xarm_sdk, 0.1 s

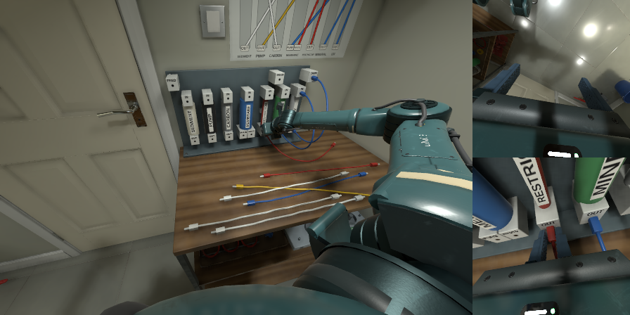R 578 -545 82, 71 -26 -66, -36 -93 -1, 17. L 301 378 210, 0 0 -100, 1 100 0, 110. Base. Head -34 38. Camera 101 -48 459, 65 -44 -62, -56 -83 0
right.set_servo_cartesian([577.6, -544.6, 82.4, -179.0, -49.0, -21.6])
right.set_gripper_position(132)
left.set_servo_cartesian([301.2, 378.3, 209.8, -179.7, 0.1, 179.6])
left.set_gripper_position(850)
base.move(0.0, 0.0, 0.0)
head.move(-33.9, 37.9)

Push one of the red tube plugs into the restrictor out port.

right.set_servo_cartesian([569.8, -541.8, 88.4, -178.6, -49.2, -22.0])
right.set_gripper_position(182)
left.set_servo_cartesian([300.9, 378.5, 209.7, -179.7, 0.1, 179.6])
